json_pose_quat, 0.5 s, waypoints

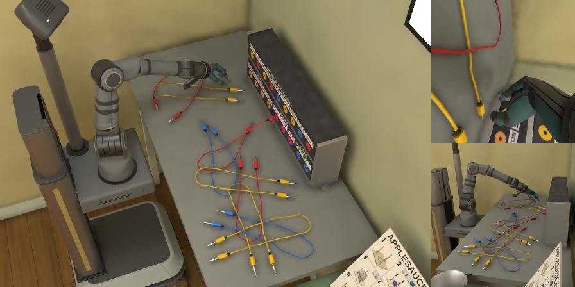R 554 154 56, 63 -35 -69, 48 88 0, 16, tips 13 20 104, 13 59 105, 5 37 62. Base. Camera 3 -1335 1580, 20 61 -77, 94 -34 -2
{"arm": {"position": [0.554, 0.154, 0.056], "rotation": [0.380, 0.229, 0.891, -0.098], "gripper": 0.016, "thumb": [0.013, 0.020, 0.104], "index": [0.013, 0.059, 0.105], "middle": [0.005, 0.037, 0.062]}, "base": [0.000, 0.000, 0.000]}

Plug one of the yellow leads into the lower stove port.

{"arm": {"position": [0.577, 0.142, 0.014], "rotation": [0.378, 0.232, 0.891, -0.097], "gripper": 0.007, "thumb": [0.013, 0.025, 0.104], "index": [0.013, 0.053, 0.105]}}
